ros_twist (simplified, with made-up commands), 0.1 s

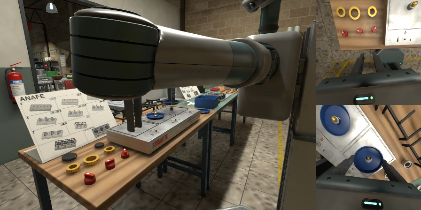R 582 -166 132, -1 -1 -100, 67 -74 0, 109. L 398 401 170, -1 0 -100, 11 -99 0, 33. Base. Camera 8 813 375, 56 -80 -23, -82 -57 -3

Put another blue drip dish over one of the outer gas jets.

right_twist: {linear: {x: 0.000, y: 0.000, z: 0.000}, angular: {x: 0.00, y: 0.00, z: 0.00}}
right_gripper: {position: 0.099}
left_twist: {linear: {x: 0.000, y: 0.000, z: 0.000}, angular: {x: 0.00, y: 0.00, z: 0.00}}
left_gripper: {position: 0.033}
cmd_vel: {linear: {x: 0.000, y: 0.000}, angular: {z: 0.00}}
